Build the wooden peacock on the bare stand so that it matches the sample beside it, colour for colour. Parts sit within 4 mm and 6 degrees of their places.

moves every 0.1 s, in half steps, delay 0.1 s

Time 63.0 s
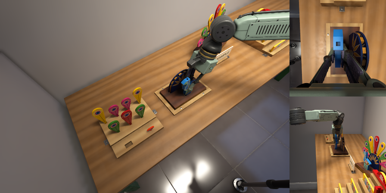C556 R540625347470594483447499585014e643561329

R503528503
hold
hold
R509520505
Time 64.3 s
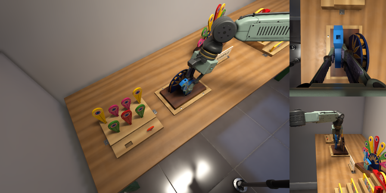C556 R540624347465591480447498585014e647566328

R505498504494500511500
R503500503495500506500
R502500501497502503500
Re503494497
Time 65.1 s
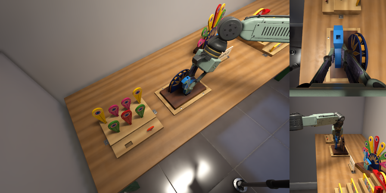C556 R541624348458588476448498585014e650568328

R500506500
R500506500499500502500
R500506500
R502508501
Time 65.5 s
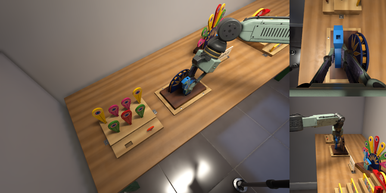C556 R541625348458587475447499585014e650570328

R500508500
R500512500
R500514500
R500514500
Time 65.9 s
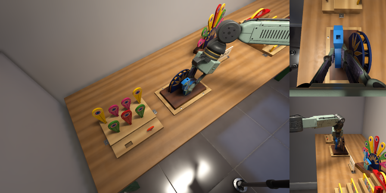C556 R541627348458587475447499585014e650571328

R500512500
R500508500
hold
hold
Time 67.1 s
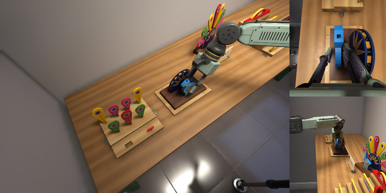C556 R542627348458587475447499585033e651571328

R523440514
R516430506
R499430492
R479438475500500497500
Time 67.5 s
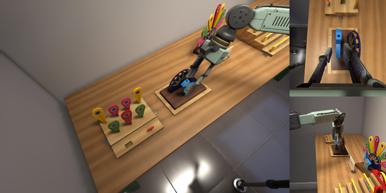C556 R545612349457587475448498585034e653565325

R459450458e470458501
R441466443503498497500e460464508
R430486434503498497500e452492520
R424508432501500496500e443502525
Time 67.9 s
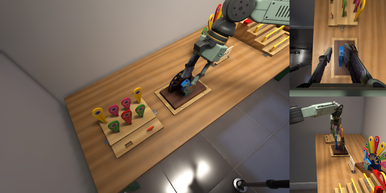C556 R533604338460589476447499585034e644559327

R422526431501500496500e437496523
R426538433503500497500e435490519
R430548434503500497500e435492516
R432556438e430498515
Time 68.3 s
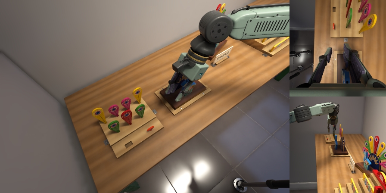C556 R517612323463590477447500585034e630557332

R435562441501500498500e430504515
R438566440e429508514
R443566447e434512510
R449560458e440514507
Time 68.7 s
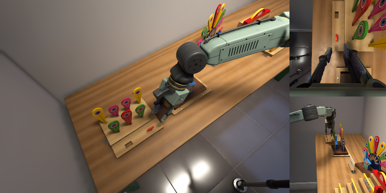C556 R503626310465591478446500584034e614559335

R463552469499500502493e454516506
R477542484
R488530493
R494516498
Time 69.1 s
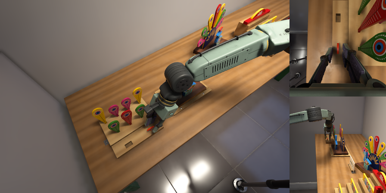C556 R497636305464590477446500584027e606562336

R498508499
hold
hold
hold
R497502500500500500473
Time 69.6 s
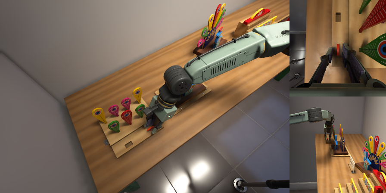C556 R497637305464590477446500584027e606563336

R497504500501502498500
R498504499
R498502499500500500500
hold
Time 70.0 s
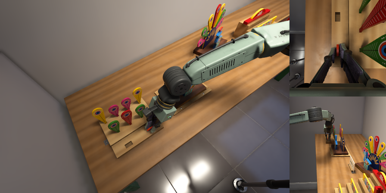C556 R496638305464591478447500585006e605562336

R500498500
R500490500
R502480501
R506464505
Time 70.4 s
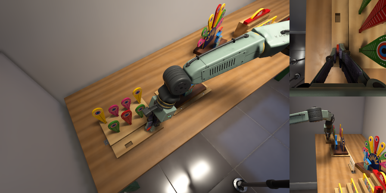C556 R496635305464591478447500585005e605562336

R513450513
R530440530e542478493
R549440548e559480492
R561440558e572488492
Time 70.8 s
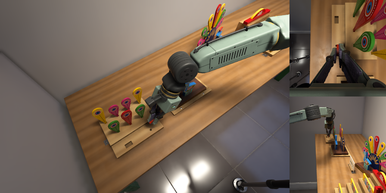C556 R503623312464591478447500585005e614557334

R563446562e570496491
R567450566e567498488
R569450567e566500487
R570454569e560504487
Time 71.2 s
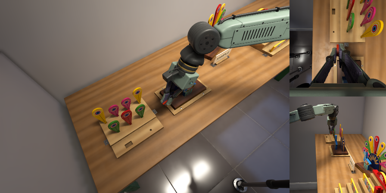C556 R517611326464591478447500585005e630557332

R569462570e553504487
R566472568e548504486
R560480560
R549490548
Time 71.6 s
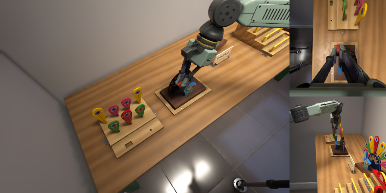C556 R532604340464591478447500585005e641558329

R533496532
R519500521
R510500510
hold
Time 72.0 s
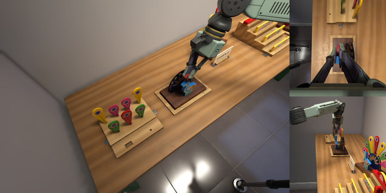C556 R537604345464591477447500585005e643560328

hold
hold
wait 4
R499504502
R499508502
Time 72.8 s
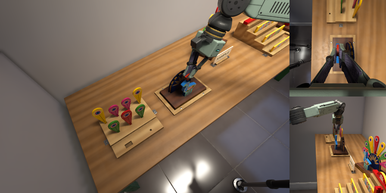C556 R537604345464591478447500585005e643560328

R499510502
R500510500
R500512500
R500514500
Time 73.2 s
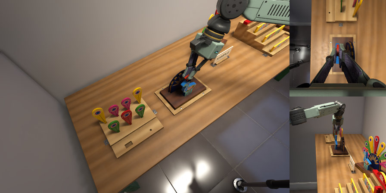C556 R537606346464591478447500585005e643561329

R500512500
R500510500
hold
hold
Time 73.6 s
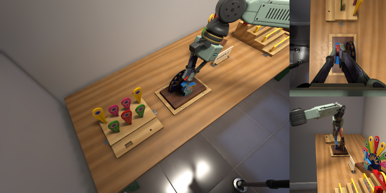C556 R537608346464591478447500585005e644562329

hold
R500500500500502500510
Re503492497
hold
hold
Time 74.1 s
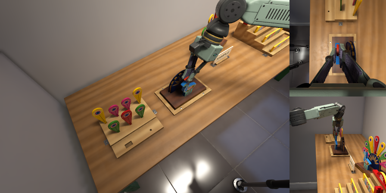C556 R537608346464591478448500585014e644561328

hold
hold
R502496501500500500506
R506488502
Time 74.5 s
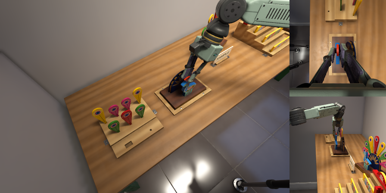C556 R537608346464591478448500585016e644561328

R507478504500500500518
R508470506
R497470503
R477472496501498498500
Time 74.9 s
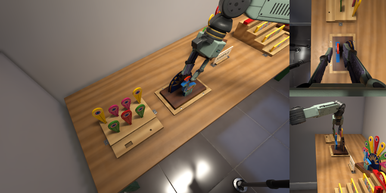C556 R538603347464591478448500585034e644559328

R452478489505498494500e447484513
R427482484509500486500e418482520
R413486480514500477500e387482523
R401490478517500473500e360480519
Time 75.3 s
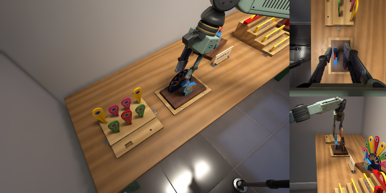C556 R526598344471594482447500585034e626555332

R399498478520500470500e350490508
R396504478521500468500e340488492
R397510477521500468500e338482472
R397516477523500469500e340486455
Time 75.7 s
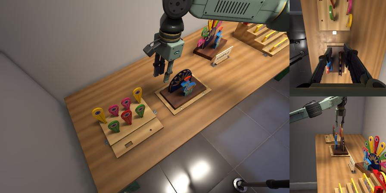C556 R504598339494600495447501585034e591552330

R400524477520500473500e346500445
R401532475518500476500
R407544475514500480500
R416556472508500491500e399534440
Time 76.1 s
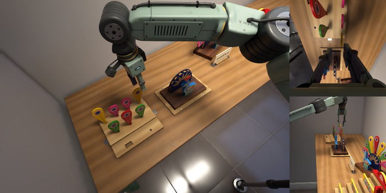C556 R482604334515598508447501585034e559556317

R433566478504498498500e428534456
R456568487
R478564495502500501493
R496552502
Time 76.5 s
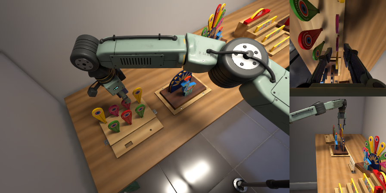C556 R469617329518598511447500585034e547564310

R505534504
R505518504
R502508501
hold
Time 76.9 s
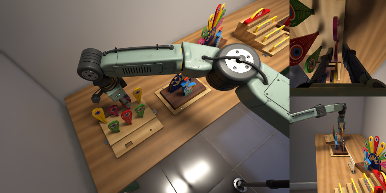C556 R470624330518598511447500585027e548566312

hold
hold
R502502501499500502473
R502506501
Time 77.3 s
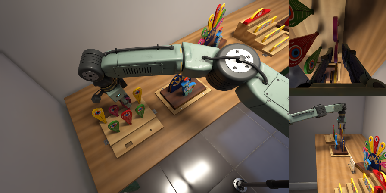C556 R470624330518598511447500585027e549566312

hold
hold
hold
hold
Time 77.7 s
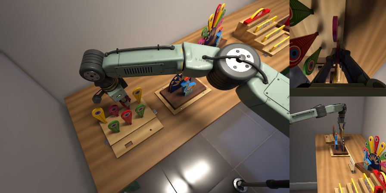C556 R470625330517598511447500585005e549566313

R500492500
R500478500
R500458500
R502440501e499468486
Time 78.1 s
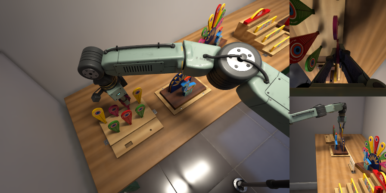C556 R470620330517598511447500585005e549564312

R506420502497500503500
R509406505494500511500
R518400513489500517500
R529408521486500520500e559456526
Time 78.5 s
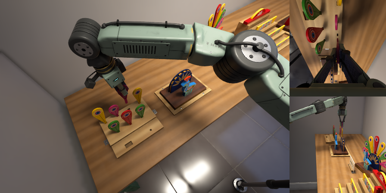C556 R472600331510599507447500585005e554555313

R544424531484500523500
R558442540483500527500
R571466549481500529500
R582484555480500530500e635510563
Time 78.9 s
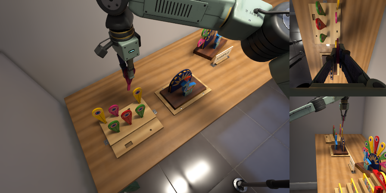C556 R484587340490599495447499585005e576550324

R586500559477500531500e636526555
R588510557477500531500e632542547
R587518554479500532500e627554538
R587522554479500532500e619566529
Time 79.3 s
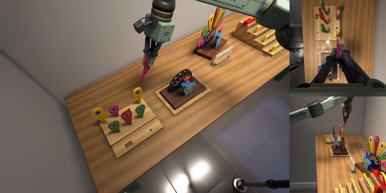C556 R503589352466592480447499585005e606558334

R587524552480498530500e607574518
R586526550480498530500e596578509
R586528550480500530500e587582502
R587528549479500529500e575580494
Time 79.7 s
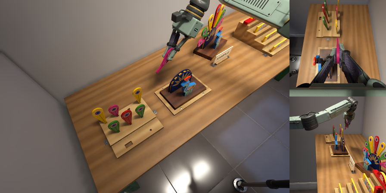C556 R520593362448579468447499585005e623570337

R588530547480500530500e569580489
R588532544481500529500e554576488
R591534544484500526500e548570483
R590538541485498521500e535562483
